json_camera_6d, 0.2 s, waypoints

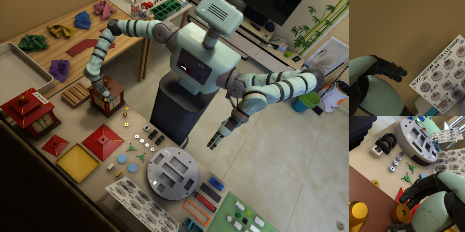R -424 -104 1280, -22 49 84, 70 68 -21, 33, tips 13 16 105, 20 62 105, 5 62 105. L 163 81 797, -22 49 84, 59 -62 52, 81, tips 13 10 103, 18 -89 104, 3 -90 105. Base. Camera 1320, 22 -48 -85
{"right": {"position": [-0.424, -0.104, 1.280], "rotation": [0.678, -0.545, 0.493, 0.701, 0.681, -0.211], "gripper": 0.033, "thumb": [0.013, 0.016, 0.105], "index": [0.020, 0.062, 0.105], "middle": [0.005, 0.062, 0.105]}, "left": {"position": [0.163, 0.081, 0.797], "rotation": [-0.778, -0.611, 0.146, 0.586, -0.624, 0.517], "gripper": 0.081, "thumb": [0.013, 0.010, 0.103], "index": [0.018, -0.089, 0.104], "middle": [0.003, -0.090, 0.105]}, "base": [0.000, 0.000, 0.000]}

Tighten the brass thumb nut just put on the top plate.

{"right": {"position": [-0.424, -0.104, 1.279], "rotation": [0.328, -0.783, 0.528, 0.918, 0.396, 0.017], "gripper": 0.033, "thumb": [0.013, 0.016, 0.105], "index": [0.020, 0.062, 0.105], "middle": [0.005, 0.062, 0.105]}, "left": {"position": [0.163, 0.083, 0.797], "rotation": [-0.778, -0.611, 0.146, 0.586, -0.624, 0.516], "gripper": 0.081, "thumb": [0.013, 0.010, 0.103], "index": [0.018, -0.089, 0.104], "middle": [0.003, -0.090, 0.105]}, "base": [0.000, 0.000, 0.000]}
